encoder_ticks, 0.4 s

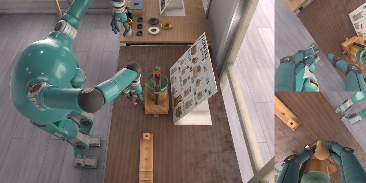R joints 133 56 -107 104 -66 69 105, 474 -108 173, -1 0 -100, -77 64 1, 13, tips 0 -15 144, 12 15 146, -12 16 146. L joints 139 86 -85 114 -56 101 22, 388 243 348, -1 0 -100, 80 -60 -1, 39, tips 0 29 145, 12 -28 146, -12 -28 146. Torso joints 428. Base. Camera 549 -874 1221, -5 62 -79, 100 3 -3
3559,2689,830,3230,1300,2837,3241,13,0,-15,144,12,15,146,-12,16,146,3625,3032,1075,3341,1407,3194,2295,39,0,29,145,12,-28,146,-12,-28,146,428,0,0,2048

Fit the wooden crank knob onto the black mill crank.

3601,2644,873,3015,1383,2977,3230,0,0,7,132,12,-4,138,-12,-3,138,3621,3031,1074,3342,1405,3190,2294,39,0,29,145,12,-28,146,-12,-27,146,431,0,0,2048
